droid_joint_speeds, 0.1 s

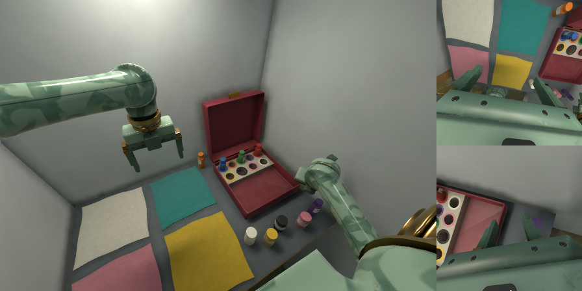R joints -15 24 24 119 39 -105 81, 311 -523 148, 28 -45 -85, -86 -51 -1, 50. L joints 104 3 -101 74 135 -100 100, 474 -27 355, 0 0 -100, 0 -100 0, 110. Torso joints 450. Camera 109 -36 698, 68 -32 -66, -43 -90 0

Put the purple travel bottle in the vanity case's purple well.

[-0.30, -0.03, 0.27, 0.10, 0.08, 0.22, -0.06, 0.54, 0.01, 0.00, 0.00, 0.03, 0.00, 0.01, 0.03, 0.00, 0.000]
